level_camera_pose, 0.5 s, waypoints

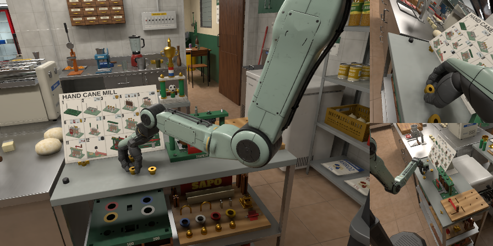R -223 513 800, 0 100 0, -80 0 60, 22, tips 20 34 149, 31 75 150, 8 75 150, -13 48 78. Camera 515, -2 39 92, 100 5 0
R444628450500600500420500560022t500500500i500500500m500500500r500500500

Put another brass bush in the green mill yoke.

R444626450500600500420500560005t502519494i499490498m499491497r500500493
